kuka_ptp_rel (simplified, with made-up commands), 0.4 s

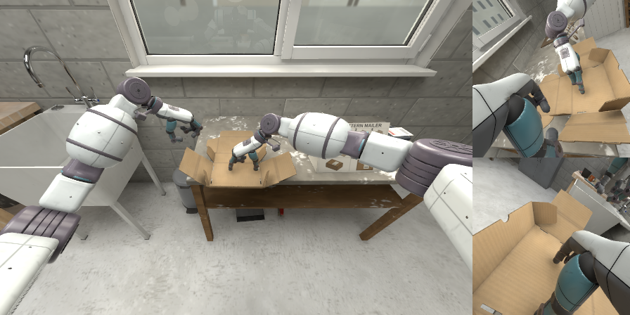R joints 104 34 -89 82 108 -55 -53, 769 -31 791, 0 0 -100, 0 100 0, 69, tips 22 -3 154, 21 117 155, 8 54 91. L joints 77 35 -26 90 75 -87 -35, 800 210 937, 3 -5 -100, -43 90 -6, 20, tips 24 -30 133, 25 -86 135, 9 -54 93. Torso joints 404. Base. Head 0 43. Camera 227 0 1361, 73 0 -68, 0 -100 0

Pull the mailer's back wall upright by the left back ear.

R: PTP_REL {A1 0.03, A2 -0.01, A3 -0.03, A4 0.04, A5 -0.04, A6 0.01, A7 0.07}
R: GRIP(69.7)
L: PTP_REL {A1 8.38, A2 -8.66, A3 -6.65, A4 -15.25, A5 1.45, A6 -3.57, A7 -20.64}
L: GRIP(20.5)
